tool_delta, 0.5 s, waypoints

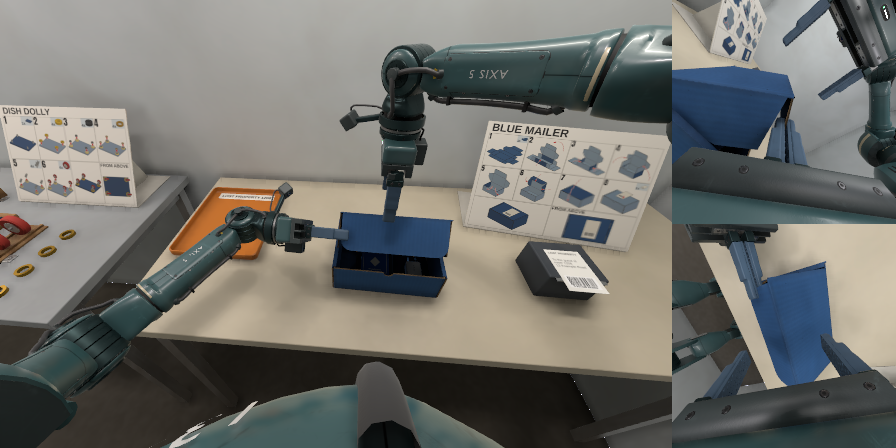R 99 292 394, -1 100 -6, 14 7 99, 98. L 14 366 372, 99 1 -13, -9 -68 -73, 2. Base. Camera 533, 0 67 74, 100 0 0

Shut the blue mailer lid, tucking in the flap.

R501518568501499499489 L513486499499501501498 B500500500
